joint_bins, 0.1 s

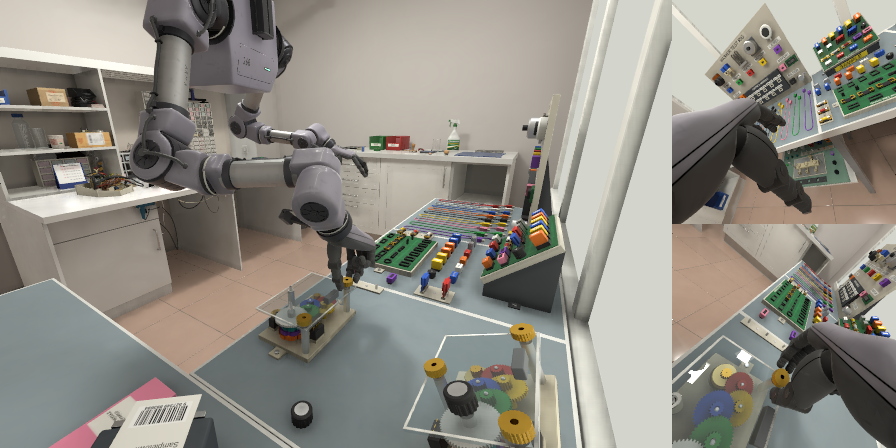R joints -3 25 97 58 -78 -69, 396 -320 86, 1 -2 -100, 36 93 -1, 29, tips 15 25 124, 22 69 125, 5 69 126, -11 40 66, -27 38 59. L joints -46 20 133 -4 -36 23, 289 320 189, 24 0 -97, -97 0 -24, 96, tips 15 12 123, 26 -105 124, 5 -106 125, -16 -106 122, -40 -102 103. Torso joints 575. Base. Camera 503 -867 391, -22 92 -31, 97 22 -1

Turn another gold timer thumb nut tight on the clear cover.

143 121 113 122 99 92 63 128 130 128 128 126 128 128 126 128 128 128 128 128 128 128 128 128 128 128 128 128 255 128 128 128 128 128 128 128 128 128 128 128 128 128 128 128 128 128 128 128
